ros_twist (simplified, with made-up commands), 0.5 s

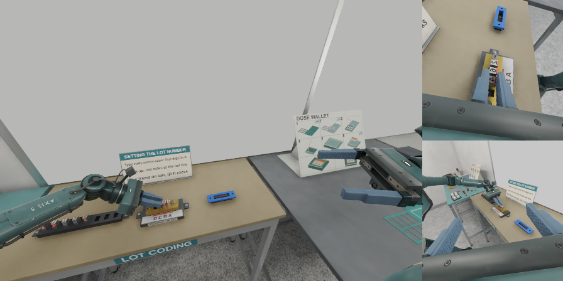R 301 -329 307, 43 89 -15, 90 -43 3, 110. L 521 87 55, 1 -83 -56, -100 -1 0, 13. Base. Camera 118 -20 521, 85 -19 -49, -22 -98 0

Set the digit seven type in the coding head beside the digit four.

right_twist: {linear: {x: 0.000, y: 0.000, z: 0.000}, angular: {x: 0.00, y: 0.00, z: 0.00}}
right_gripper: {position: 0.110}
left_twist: {linear: {x: 0.000, y: 0.000, z: 0.016}, angular: {x: 0.00, y: 0.00, z: 0.00}}
left_gripper: {position: 0.023}
cmd_vel: {linear: {x: 0.000, y: 0.000}, angular: {z: 0.000}}
